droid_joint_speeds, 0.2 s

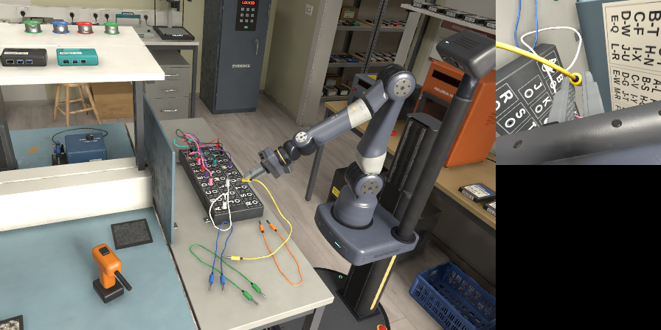R joints 17 5 123 -113 -3 8, 468 -114 205, 76 -18 -62, 64 6 76, 12. Torso joints 471. Base. Camera 997 852 924, -40 -75 -52, -91 41 12

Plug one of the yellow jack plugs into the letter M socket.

[0.61, 0.09, -0.19, 0.33, -0.69, -0.07, 1.00, 0.000, 0.000, 0.000, 0.00]
